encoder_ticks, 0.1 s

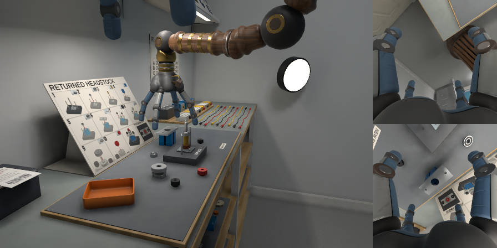R joints 18 21 13 73 -5 -93 -21, 626 -521 113, 0 0 -100, 98 -17 0, 195, tips 0 -110 179, 110 0 179, 0 109 178, -110 0 179. L joints -66 62 96 120 -63 -99 37, 559 205 368, 0 0 -100, 0 -100 0, 195, tips 0 110 179, 110 0 179, 0 -110 179, -110 0 179. Torso joints 681. Base. Camera 412 435 322, 14 -96 -23, -99 -15 0
2252,2284,2200,2881,1994,985,1812,195,0,-110,179,110,0,179,0,109,178,-110,0,179,1301,2755,3137,3413,1332,922,2463,195,0,110,179,110,0,179,0,-110,179,-110,0,179,681,0,0,2048

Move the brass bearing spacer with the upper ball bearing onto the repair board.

2253,2284,2198,2891,1995,974,1801,184,0,-98,179,103,0,179,0,101,178,-103,0,179,1301,2755,3137,3413,1332,922,2463,195,0,110,179,110,0,179,0,-110,179,-110,0,179,681,0,0,2048
